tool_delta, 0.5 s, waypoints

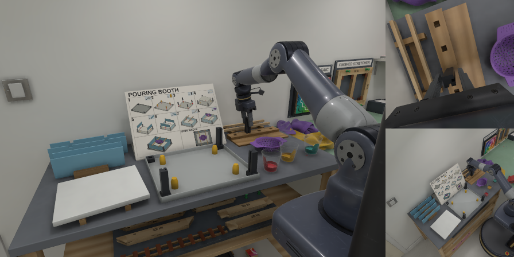R 260 367 1088, 20 98 7, 34 0 -94, 41. Base. Camera 443, -1 34 94, 100 4 0

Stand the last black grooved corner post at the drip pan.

R501500493500500500460 B500500500
